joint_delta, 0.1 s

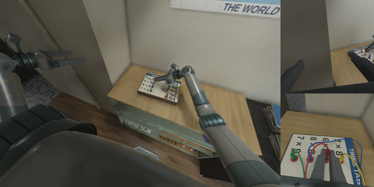R joints 48 2 -38 66 -109 72 125, 706 142 898, 4 79 -61, 100 -5 0, 11. L joints -19 44 70 130 -90 79 -10, 418 562 1173, 91 -22 -36, -22 -97 4, 128. Torso joints 754. Base. Camera 122 33 1470, 55 24 -80, 40 -92 0

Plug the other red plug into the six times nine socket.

R499499500495500497495489 B500500500
